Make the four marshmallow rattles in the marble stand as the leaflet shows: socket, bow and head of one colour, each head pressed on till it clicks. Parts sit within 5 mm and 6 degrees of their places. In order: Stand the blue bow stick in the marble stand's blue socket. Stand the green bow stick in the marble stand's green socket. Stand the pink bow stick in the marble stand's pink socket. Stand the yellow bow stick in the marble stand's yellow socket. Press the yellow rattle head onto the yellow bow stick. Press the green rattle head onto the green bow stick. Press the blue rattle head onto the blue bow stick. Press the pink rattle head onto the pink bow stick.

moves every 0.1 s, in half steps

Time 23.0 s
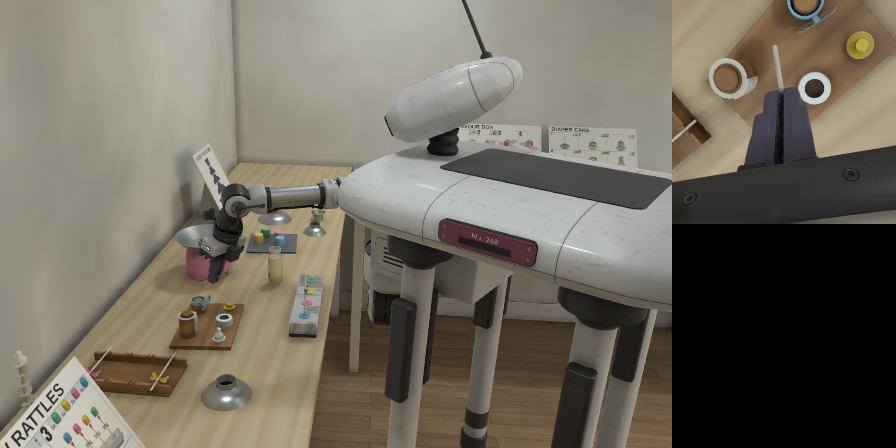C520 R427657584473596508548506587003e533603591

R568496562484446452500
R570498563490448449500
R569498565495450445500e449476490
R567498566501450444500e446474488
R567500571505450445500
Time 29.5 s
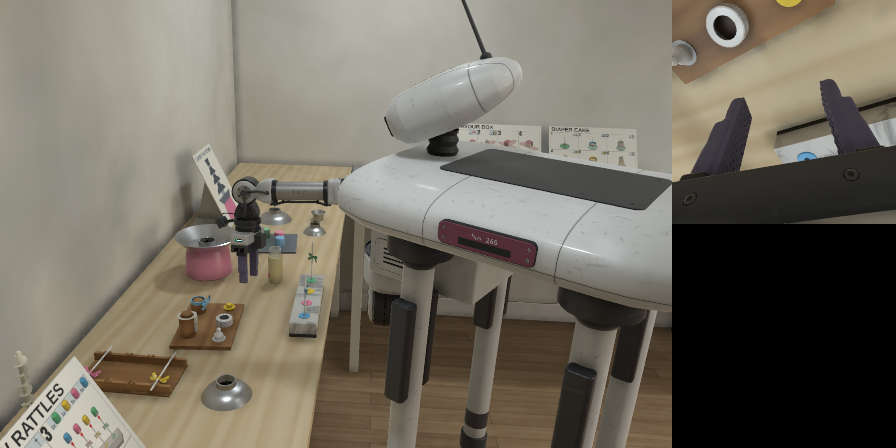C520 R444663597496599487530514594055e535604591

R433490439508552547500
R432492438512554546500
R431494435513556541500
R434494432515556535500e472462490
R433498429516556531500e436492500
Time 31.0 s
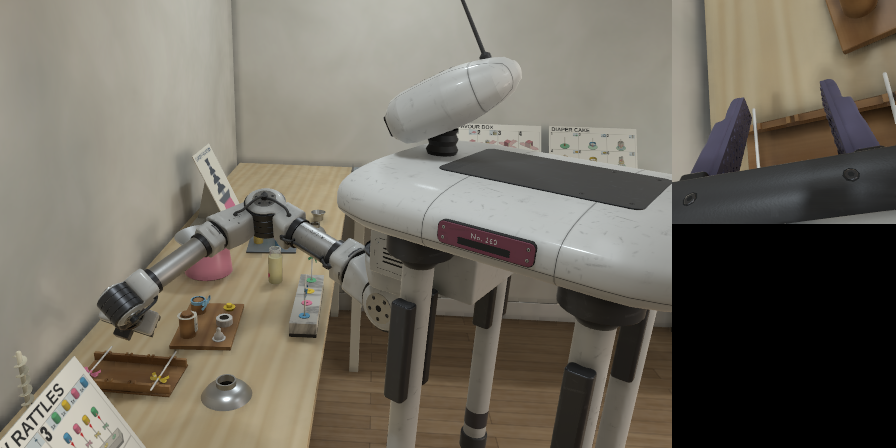C520 R389667539485563576595531493055e460604554

R455520441
R467516458
R478510473
R488506486
hold
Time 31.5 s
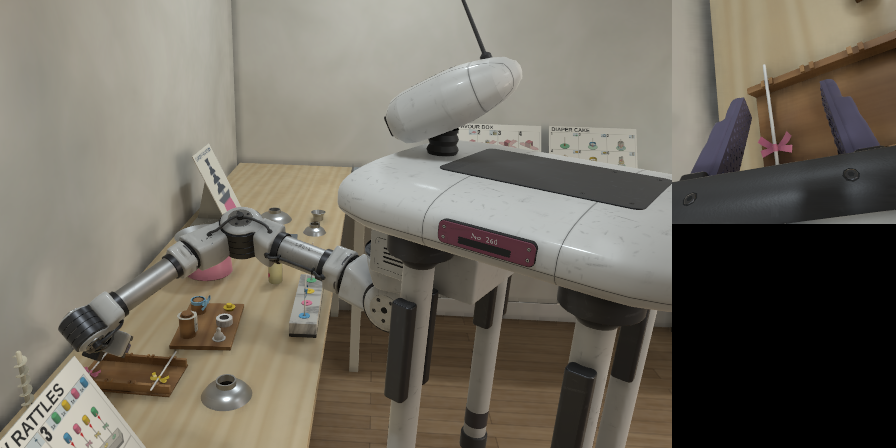C520 R381670528488562578595530491055e452609541

hold
R500500500
hold
hold
R495506506502500501465
R487512513
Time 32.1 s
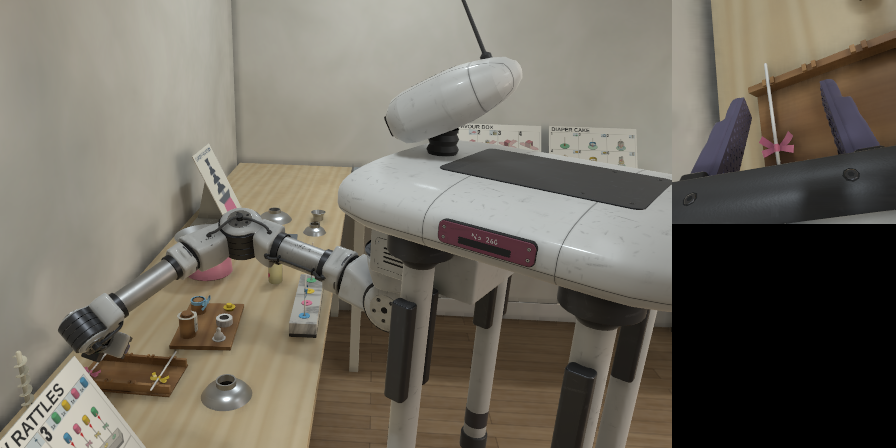C520 R380671529487561578595531491055e452609541

R477526523
R468536531
R463542534
R467542532
R475538521
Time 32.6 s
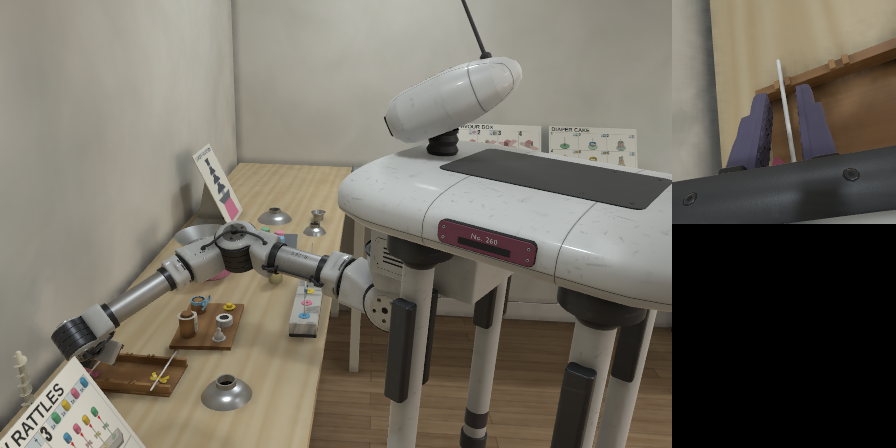C520 R372681537488561578595530491020e450616540

R483534509
R489524504
R494514501
R497506500
hold
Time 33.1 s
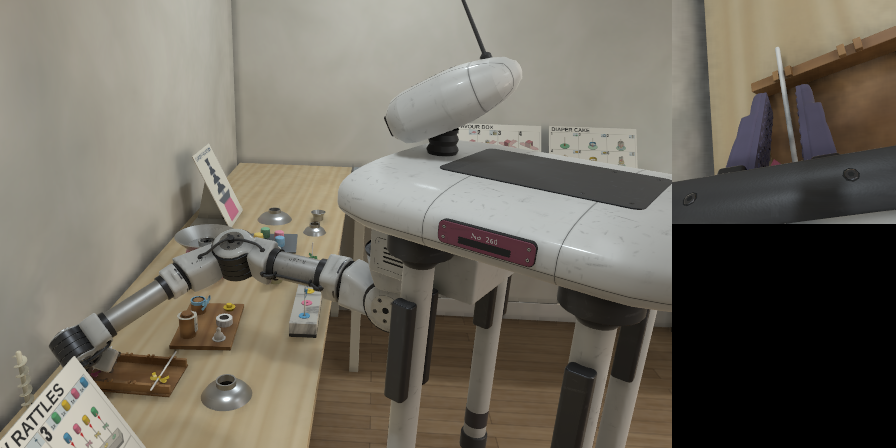C520 R370686538487561578595531491020e449620538

hold
hold
R503500500500500500494
hold
hold
R500500500500500500504
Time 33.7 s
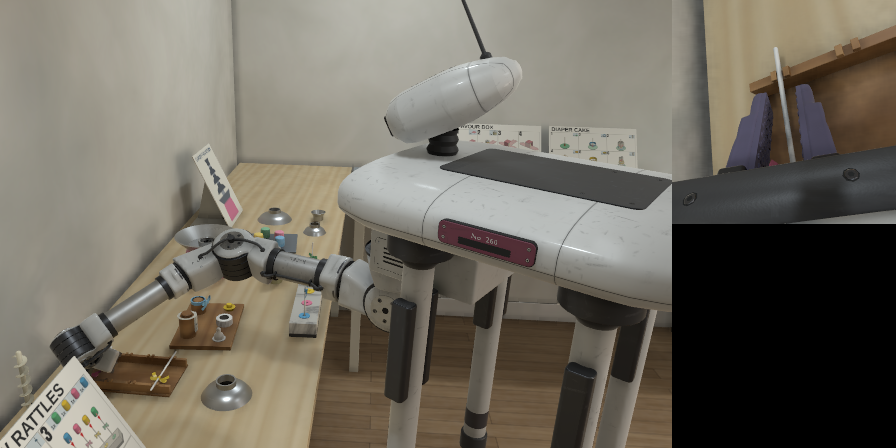C520 R370686538487561578595531491015e449620538

hold
hold
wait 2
R500500500500500500486
hold
hold
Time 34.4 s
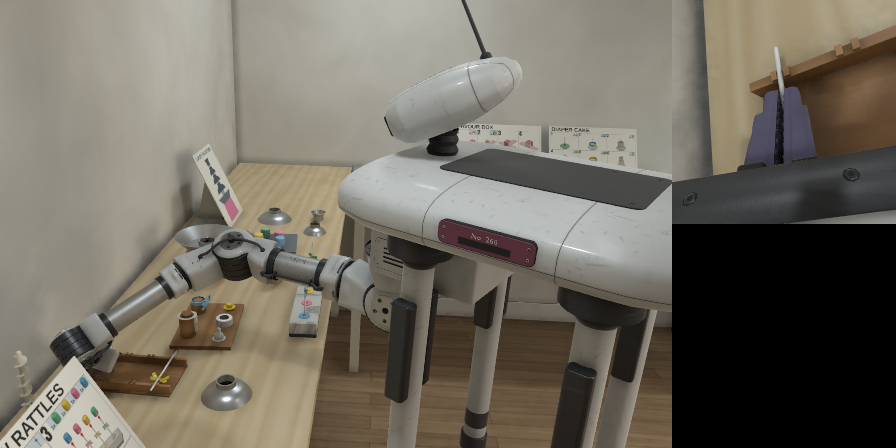C520 R370686538487561578595531491003e449620538

hold
R503492500
R508476499
R521456506498500499500
R536440516496498499500
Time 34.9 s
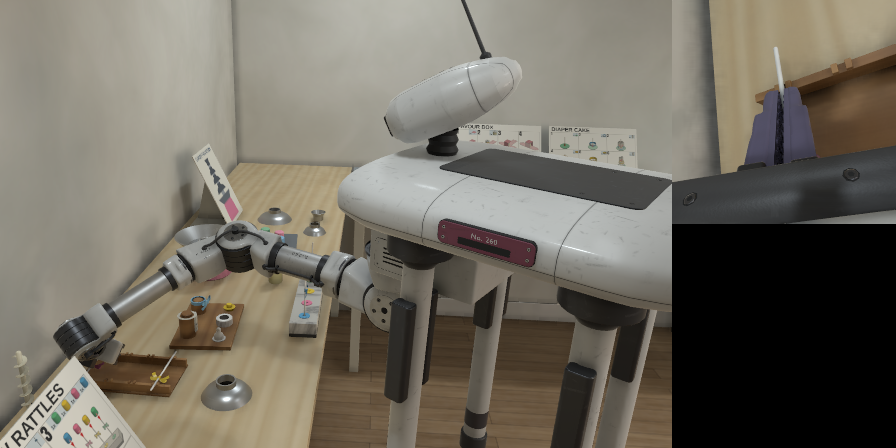C520 R373679539487562578595530492003e450616541

R552434534489488501500
R570436553479474501500
R580444563472462496500
R584452564472454493500
R586460563474448487500e661484622
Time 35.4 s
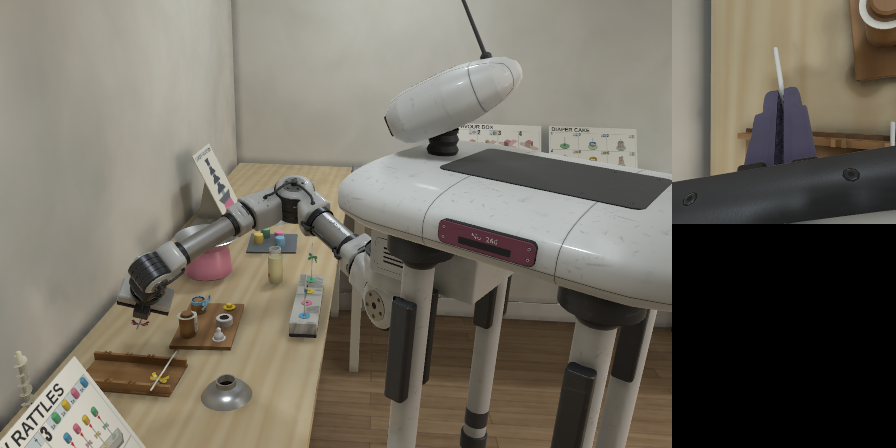C520 R393664553467576556594529516003e478599571

R586464566477444484500e668510607
R587472567475444480500
R587478564472446478500
R585482560470448474500
R582488555466450468500
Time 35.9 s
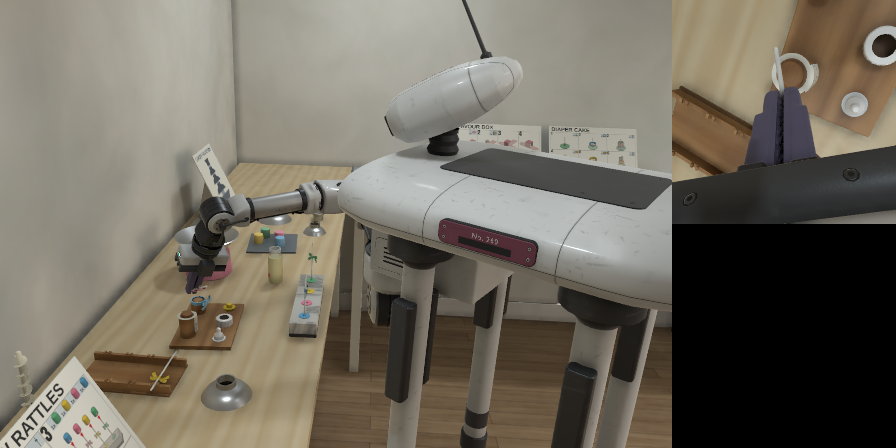C520 R417657570466593516581520555003e519602590

R580492551466452463500
R578494547465454457500
R576496545469456452500
R577498548471456449500
R578500549474456446500e459480490
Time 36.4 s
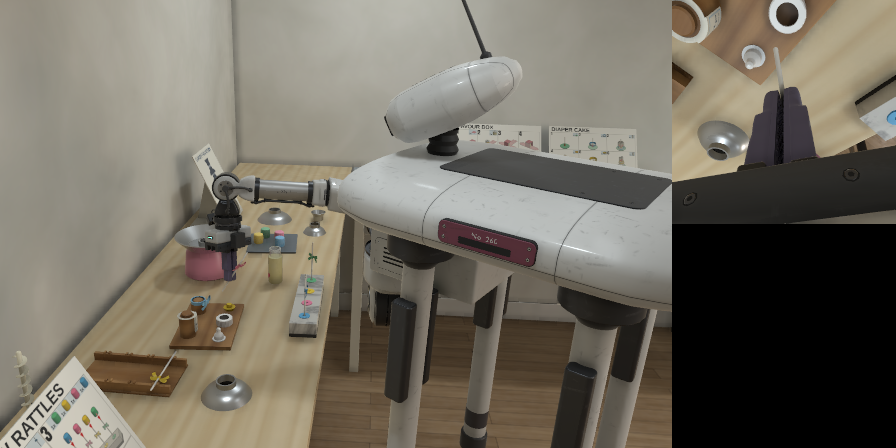C520 R439656582508598481558511581003e525607592

R578500549479454445500e452456483
R582502557487452446500e452454480
R589508565492450445500e455460480
R591518569496454453500e476472486
R587526567498464468500e504484495
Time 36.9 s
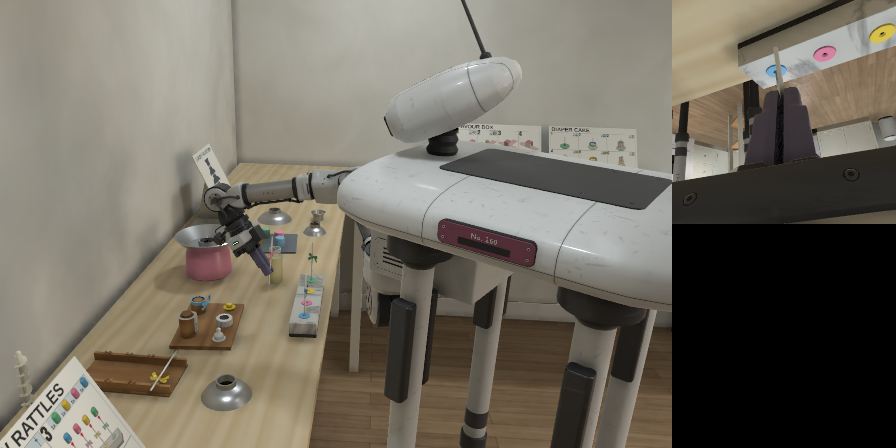C520 R462658598558580486522501597003e515597588

R579532552501478480500
R562536534502490491500
R542534518
R525526507
R512516502
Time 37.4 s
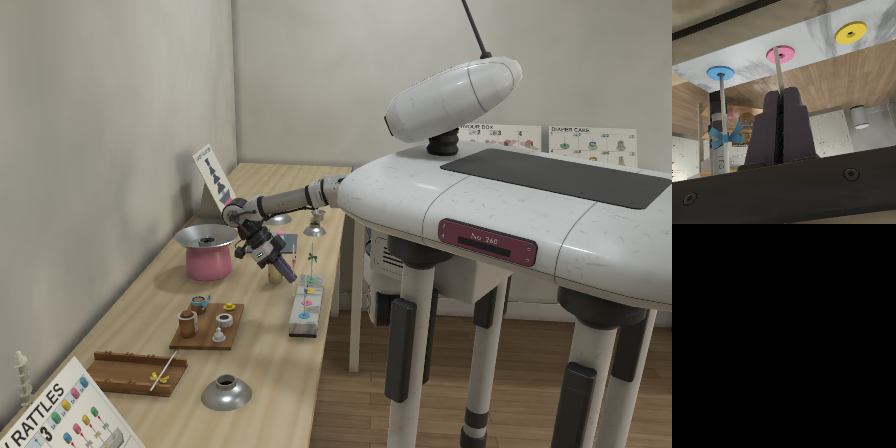C520 R475667604563577490515500599003e522598589

hold
hold
hold
R514502498
R529504495
R541508494
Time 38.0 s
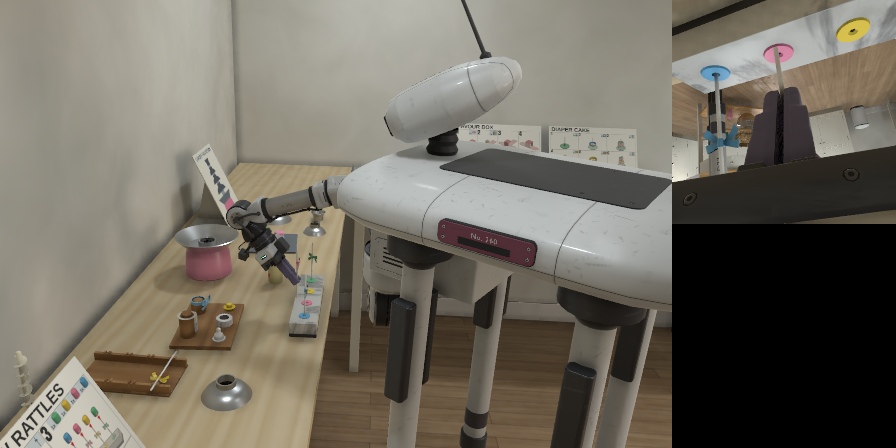C520 R478668604563577491515500599003e525597589

R541510494
R525514497
R508516499
R500516500
R500514500
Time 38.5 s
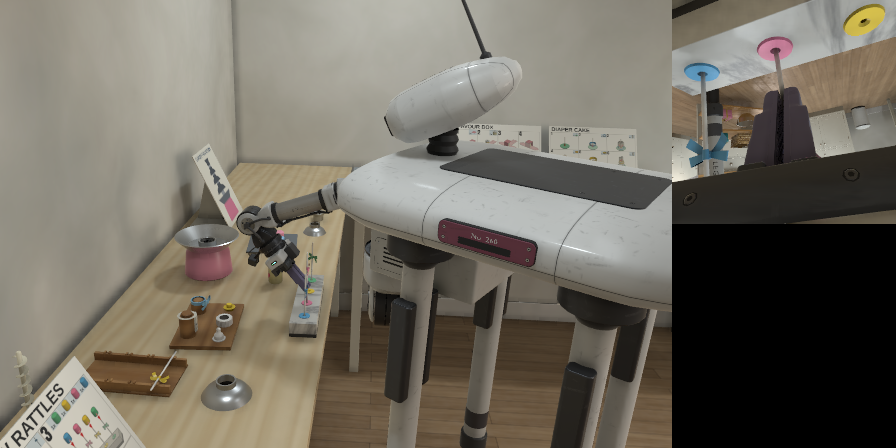C520 R484671603563577490515500599003e530598590

hold
R500504500
hold
R500500500
R500500500
R500506500
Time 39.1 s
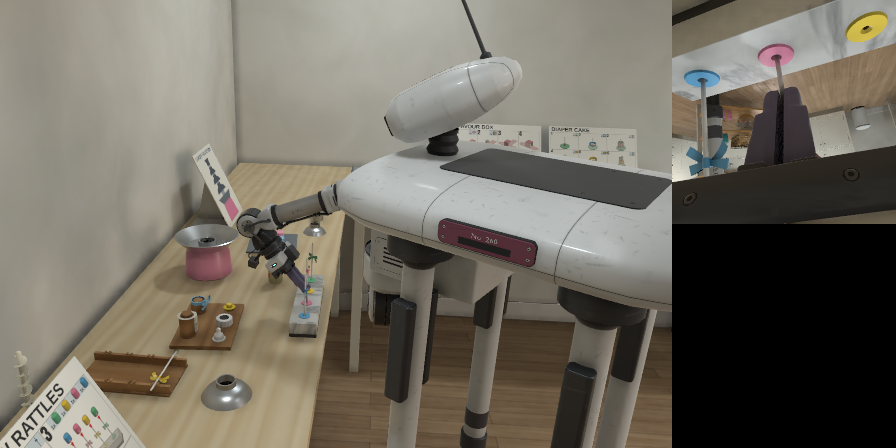C520 R484672603563577490515500599003e530599590

R500514500
R500520500
R500524500
R500522500
R500516500
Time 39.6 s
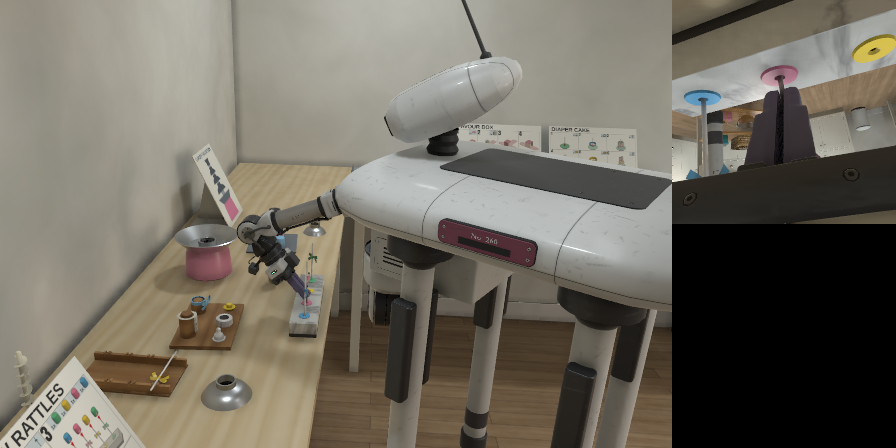C520 R484678603563577490515500599003e529601591

R500510500
hold
hold
R500506500500500500540
R500506500499500502540
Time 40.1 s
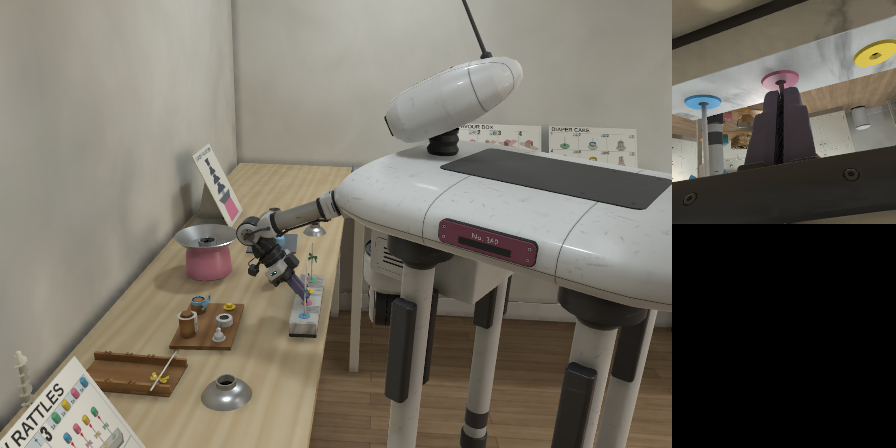C520 R484678603564576490515500599004e529602591

R500506500499500502540
R502502501500500500540
R500498500500500500530
hold
R500500500
hold
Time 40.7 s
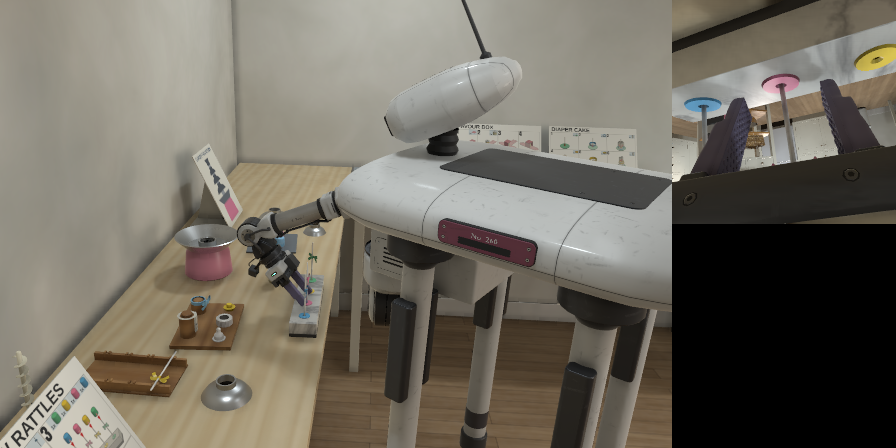C520 R484679603563577490516500599055e529602591

R492494501
R478486503
R457476496502502501500
R435466482502506507500
R422464456504516518500
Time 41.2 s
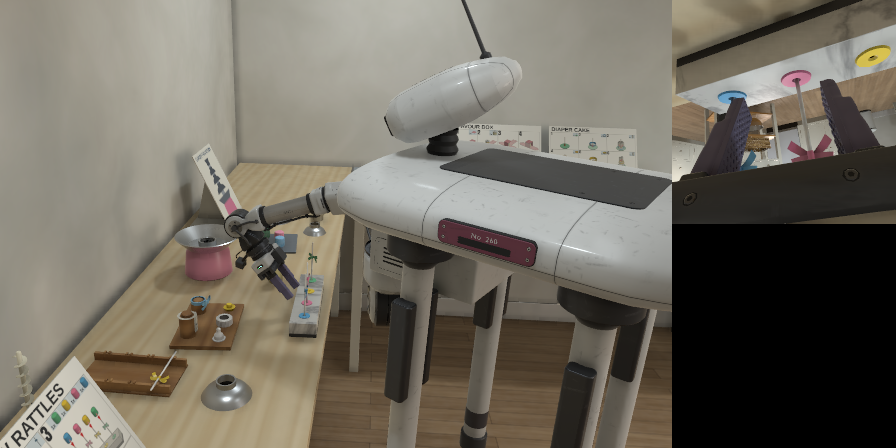C520 R472673601560579489519500598055e523601590

R421472429508532532500
R423482416514544544500
R429486416520550549500
R431490420524552547500e548492500
R431494420528552545500e539512505
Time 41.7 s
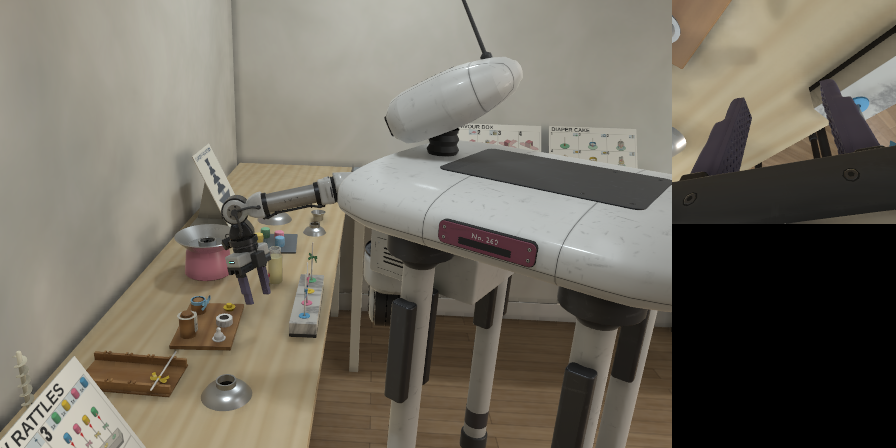C520 R452668579518598489558498581055e529596589

R433496424532552543500e522510505
R433496427536550541500e493506502
R435496428540550537500e458498498
R438498427544552532500e419500492
R441500430547552527500e380510484
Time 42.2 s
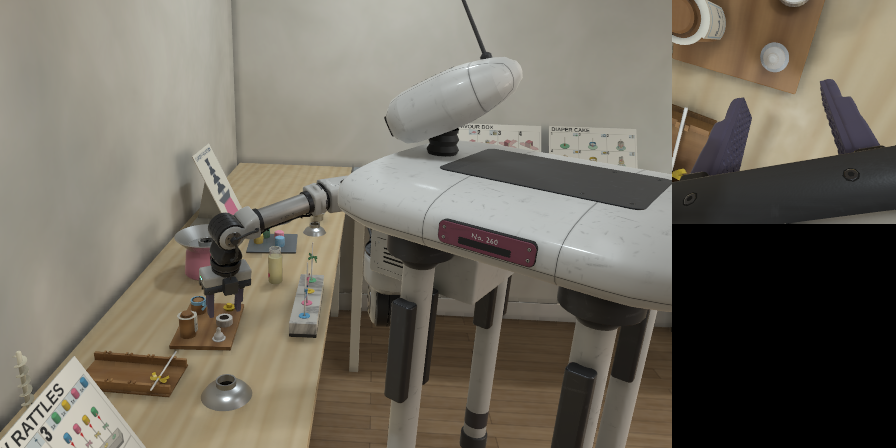C520 R434667560488596527590499544055e522597589

R444500432548552523500e350496460
R445502434550552517500e328476427
R447502432554552512500e316482397
R446504427549546509500e328494379
R444508420540538504500e351512372
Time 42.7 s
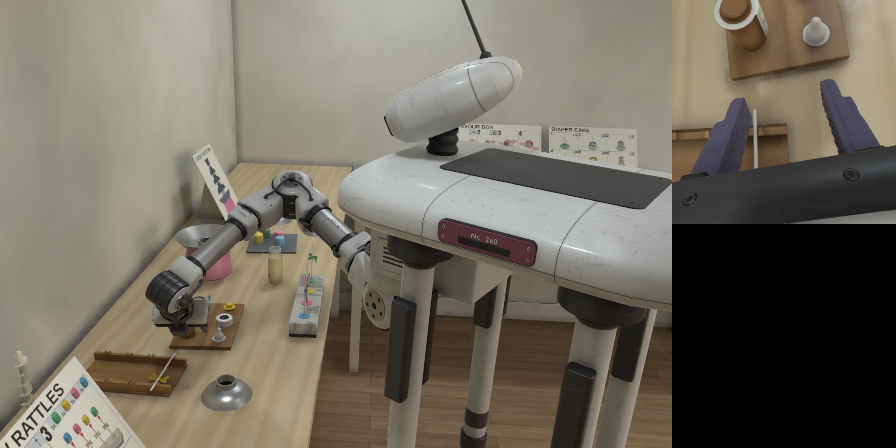C520 R419668541500571570600500500055e477595568

R448510421528526500500e388516383
R456512430513512500500e428504404
R467508448e460500438
R479506468500500500500
R488504483
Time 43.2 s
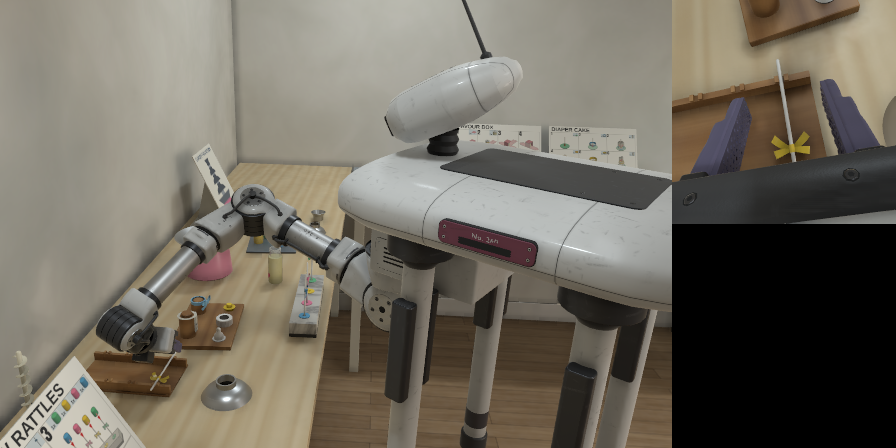C520 R409671526508564576600500490055e458598546

R495502493
hold
hold
hold
R499510507500500500465
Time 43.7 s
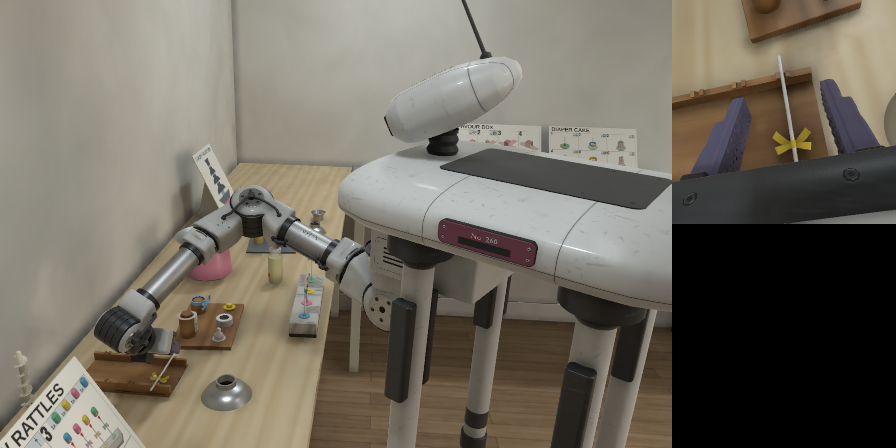C520 R409671526507564576600500490055e457598546

R499524517
R498544532
R499556540
R499556530
R500548516
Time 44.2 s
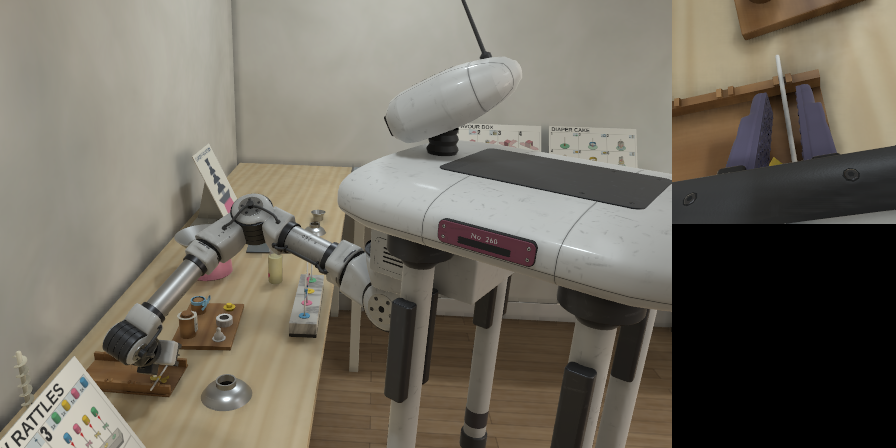C520 R409684534508564576600500490020e457604549

R498532506
R500518503
R500508500
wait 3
R500500500500500500480
hold
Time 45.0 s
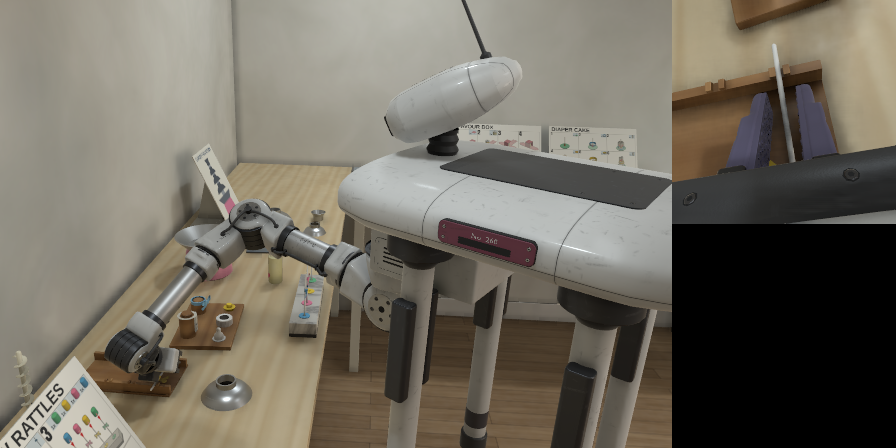C520 R409687534508564576600500490020e456607549

hold
hold
hold
hold
R500490500
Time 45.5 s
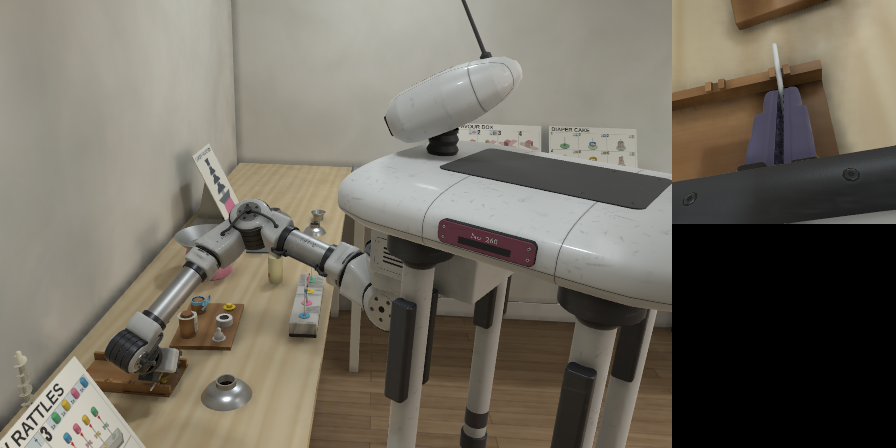C520 R409687534508564576600500490003e456607549

R500472500
R511454506499498502500
R526442516496494502500
R548440533487484500500
R574450548477466497500
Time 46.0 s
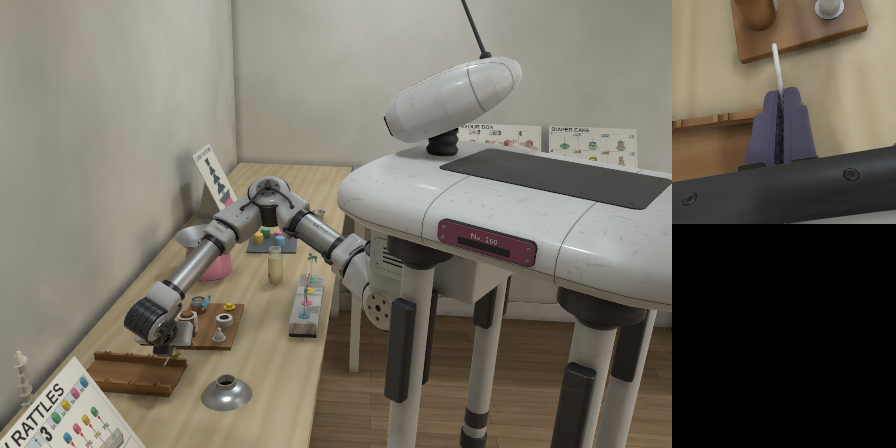C520 R416674539500569572600500500003e465596557

R585462557471452495500
R581472556474448494500
R571478552478448493500e668478587
R565480554479446491500e679534593
R562482560477446490500e691582590
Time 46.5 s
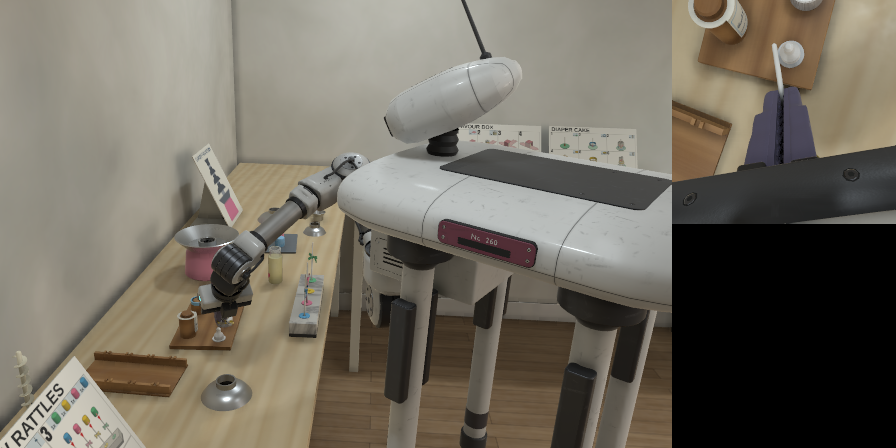C520 R437666554474584547587500549003e510587582

R562484567474446484500e691596565
R561486571471444475500e673570530
R558486574469444468500e627544504
R555488572468446460500e570530499
R554492571469450452500
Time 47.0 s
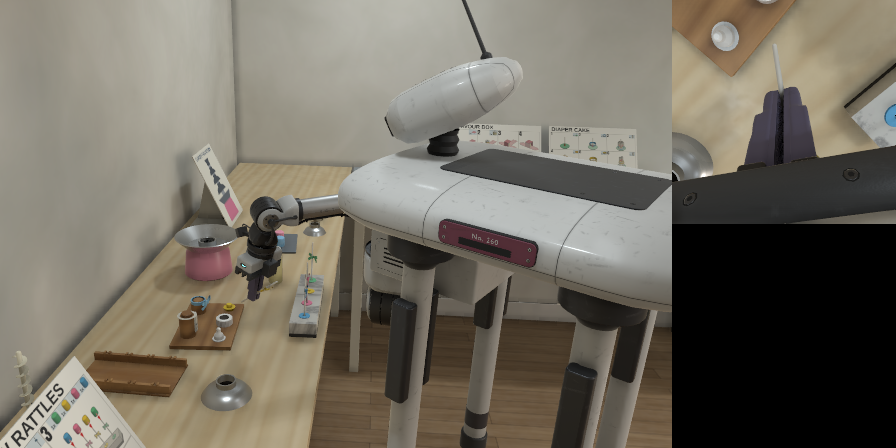C520 R454662573486599509552500585003e549604590

R551494568472452445500e475492503
R547494570478454441500e445476502
R542492572483456441500
R539492579489454440500e414468496
R534492589494452439500e407460488
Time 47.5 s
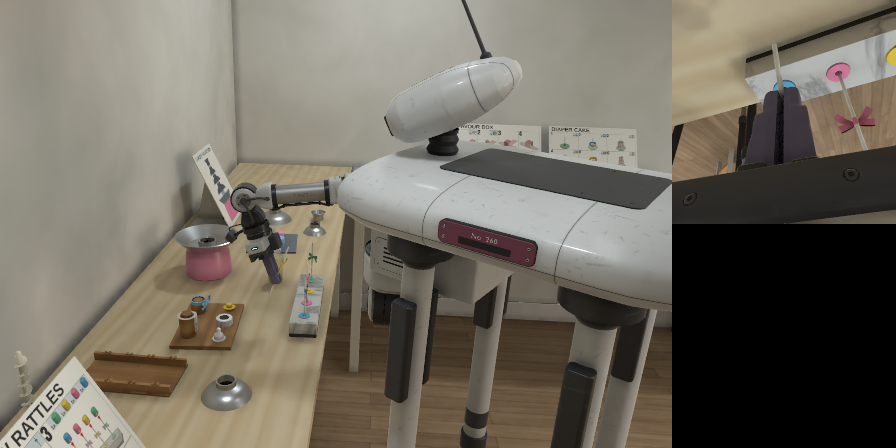C520 R466661593539592494512501599003e535600590

R531496599501454444500e411462483
R530504610505460455500e430474485
R529512605505472471500e459494493
R531524580504486485500
R526532551
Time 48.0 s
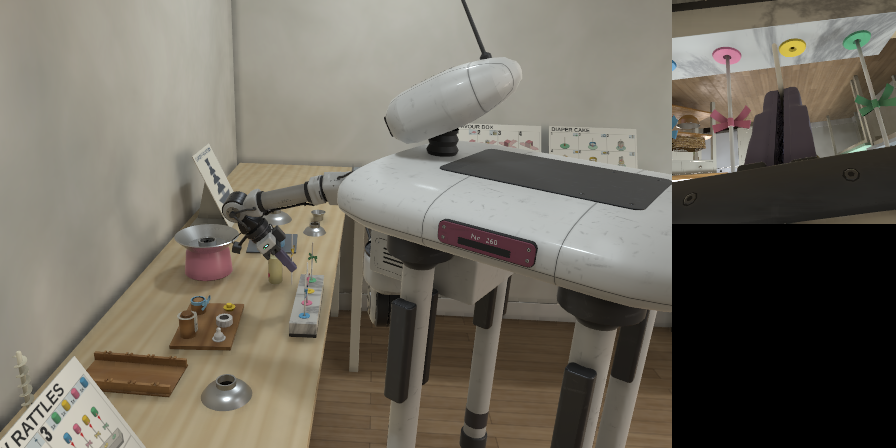C520 R475664617563577507487501599003e521596588

R520526526504496498500
R513516510
hold
R500502500
hold
hold
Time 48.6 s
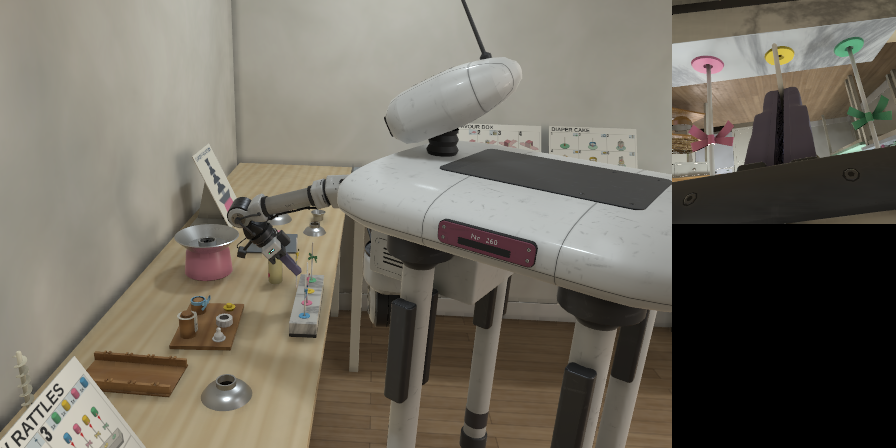C520 R477667620563577509486500599003e523598589

R513502503
R529504505
R541504507
R540506504
R526514503
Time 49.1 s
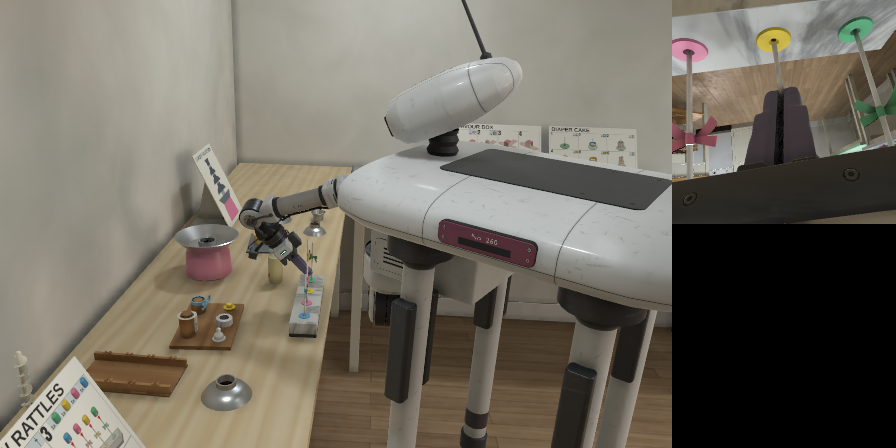C520 R485669621563577510486499599003e530597589

R509518502
R500518500
R500514500
hold
hold
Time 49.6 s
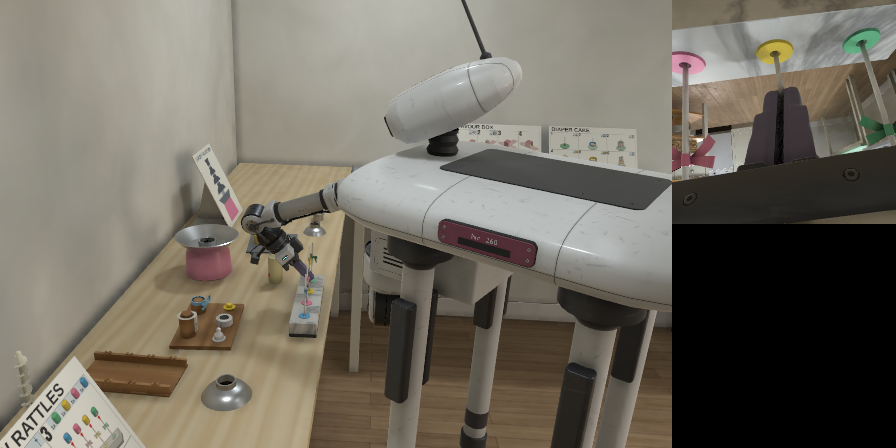C520 R486672621563577509486500599003e530599590

hold
R500506500
R500514500
R500522500
R500526500
R500522500
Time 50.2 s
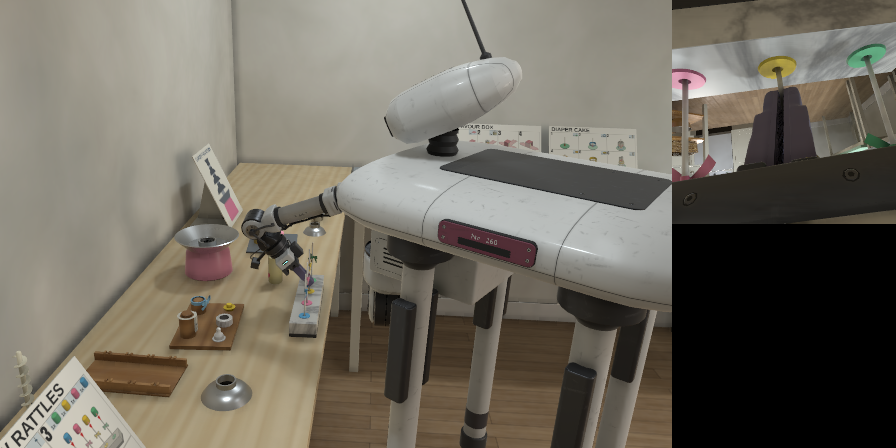C520 R486677621564577509486500599003e530601590

R500516500
hold
R500506500
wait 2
R500506500499500502540
R500506500499500502540
R500506500500500500540
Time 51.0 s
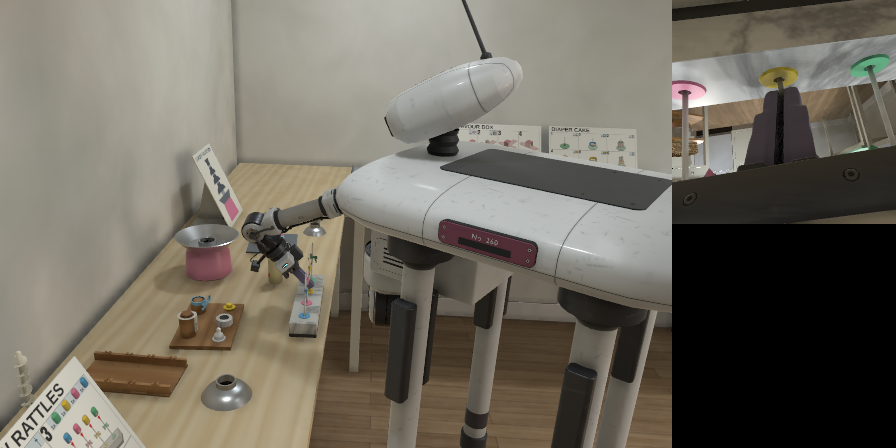C520 R486678621564577509486500599003e529602591

R500506500500500500540
R500500500500500500539
hold
hold
hold
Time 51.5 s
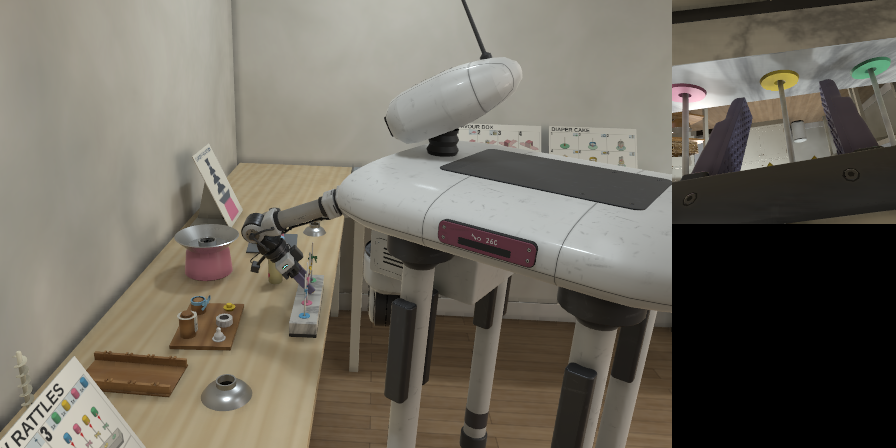C520 R486679621564577509486500599054e529602591

R493496499
R480488497
R457474486499502502500
R433462472499504504500
R412456453498508512500
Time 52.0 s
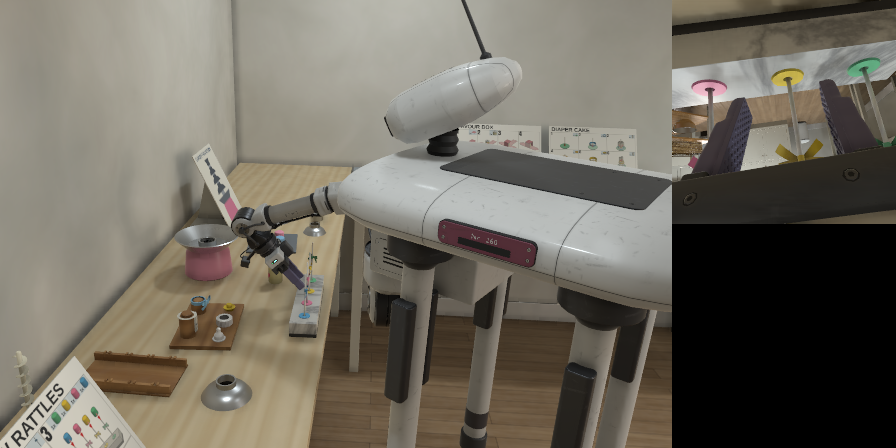C520 R477673618562578508487500599054e523601590

R401454435498516522500
R397456424499522530500
R398458419498524534500
R398458419500524536500
R398458419501526534500
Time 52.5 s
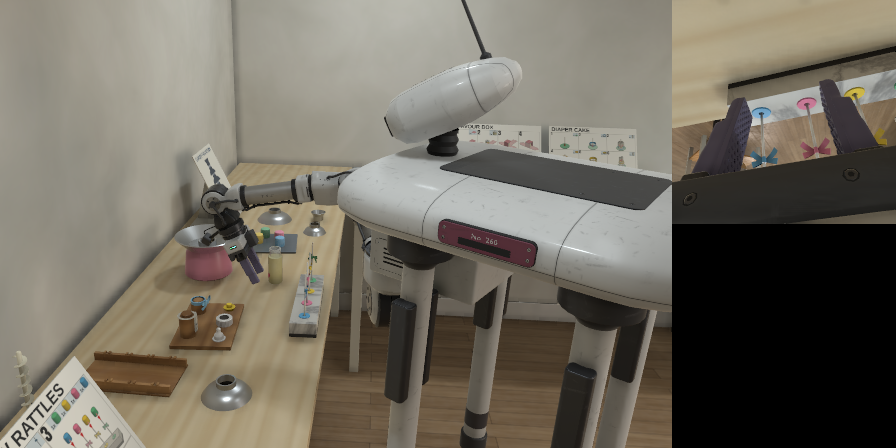C520 R449661598540592498506499600054e514597588

R397458418503526535500
R397458421504526537500
R397456421505524535500
R397456421508524532500e461492485
R403458426507518526500e448506485
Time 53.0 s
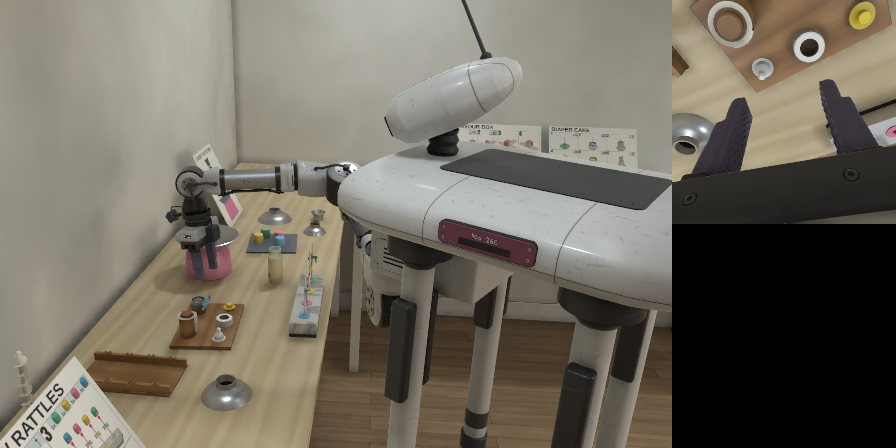C520 R420649577509600498530500596054e505593583

R415464433503510515500
R437472447502504507500
R459480465
R478490483
R489496494
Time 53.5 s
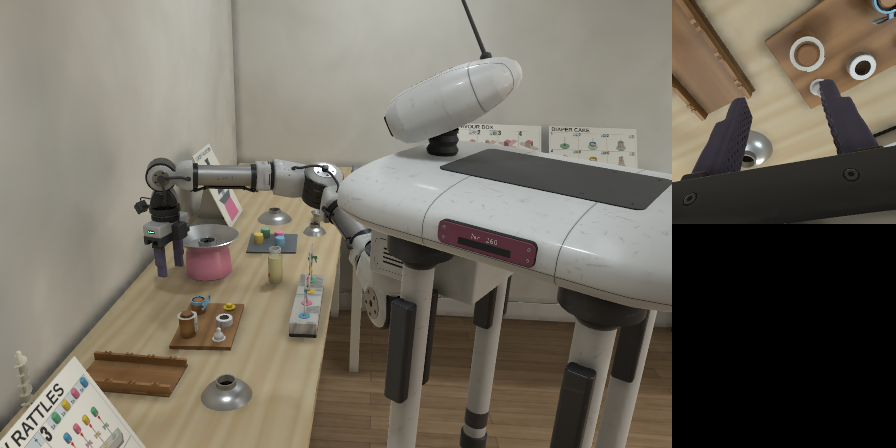C520 R405642564502600500534500594054e493592578

hold
hold
hold
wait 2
B501498498
B504494496
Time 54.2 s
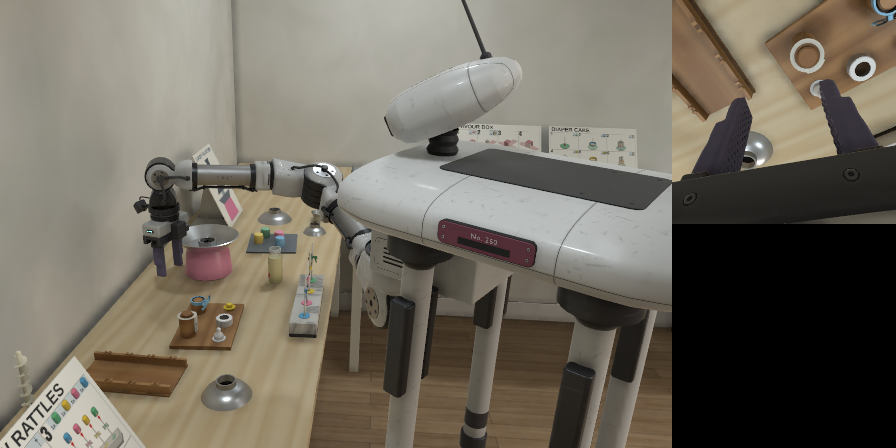C520 R405642565502600500534500594054e493592578

R502500501 B508489494
B511485491
B514481488
B517477486
B520473484
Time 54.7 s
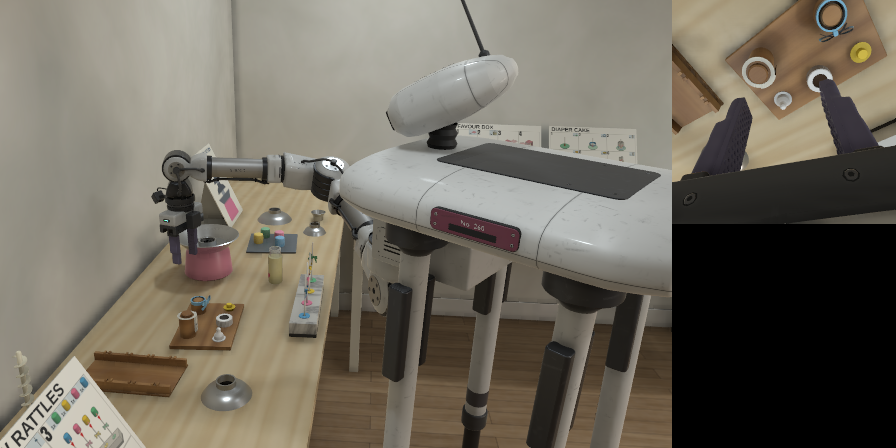C520 R410642585502600500538500592054e498592592

B522470481
B524467479
B526464478
B527462477
B529460475
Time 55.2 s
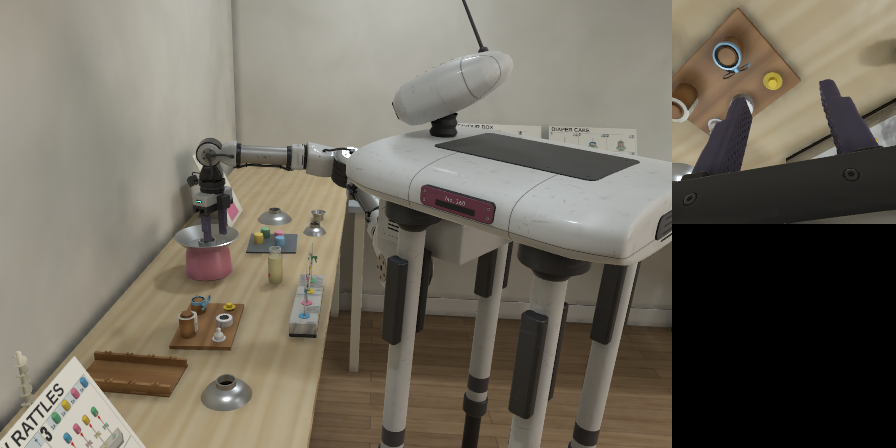C520 R422642623502600499546500589054e510592621

B530458474
B531456473
B532456473
B532456473
B532456473
